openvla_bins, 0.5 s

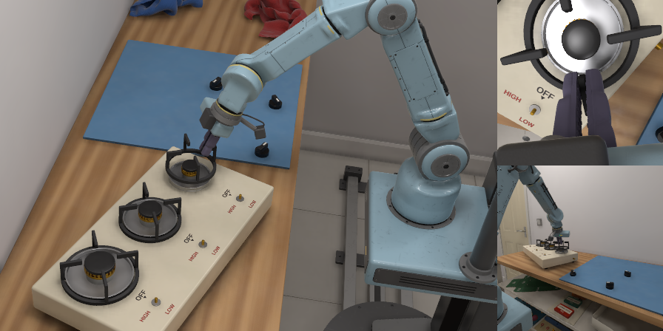R -93 -37 1747, -45 76 48, -32 -63 71, 5. Base. Camera 1252, 9 -76 -64

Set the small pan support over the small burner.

127 138 135 127 129 130 0 128 128 128
